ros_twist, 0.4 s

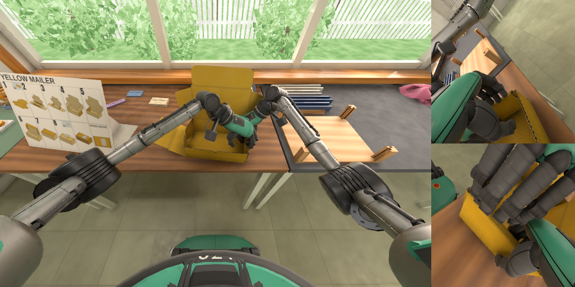R 534 -137 809, 1 -13 -99, -14 98 -13, 9, tips 13 36 123, 21 61 125, 4 58 125, -13 55 122, -27 57 109. L 455 -97 873, 8 -8 -99, 11 99 -7, 42, tips 15 -19 124, 21 -77 125, 4 -73 124, -13 -76 122, -28 -78 109. Base. Head 0 45. Camera 127 0 1301, 62 0 -79, -1 -100 0

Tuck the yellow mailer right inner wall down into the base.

right_twist: {linear: {x: 0.000, y: 0.000, z: 0.000}, angular: {x: 0.00, y: 0.00, z: 0.00}}
right_gripper: {position: 0.005}
right_thumb: {thumb_x: 0.005, thumb_y: 0.002, thumb_z: 0.001}
right_index: {index_x: 0.000, index_y: -0.002, index_z: 0.000}
right_middle: {middle_x: 0.000, middle_y: -0.002, middle_z: 0.000}
right_ring: {ring_x: 0.000, ring_y: 0.000, ring_z: 0.000}
right_little: {little_x: 0.000, little_y: -0.002, little_z: 0.000}
left_twist: {linear: {x: 0.001, y: 0.001, z: -0.008}, angular: {x: 0.03, y: 0.15, z: -0.02}}
left_gripper: {position: 0.042}
left_thumb: {thumb_x: 0.000, thumb_y: 0.000, thumb_z: 0.000}
left_index: {index_x: -0.002, index_y: 0.005, index_z: 0.000}
left_middle: {middle_x: 0.000, middle_y: -0.003, middle_z: 0.001}
left_ring: {ring_x: 0.000, ring_y: 0.000, ring_z: 0.000}
left_little: {little_x: 0.000, little_y: 0.000, little_z: 0.000}
cmd_vel: {linear: {x: 0.000, y: 0.000}, angular: {z: 0.000}}
head: {pan: 0.00, tilt: 0.00}
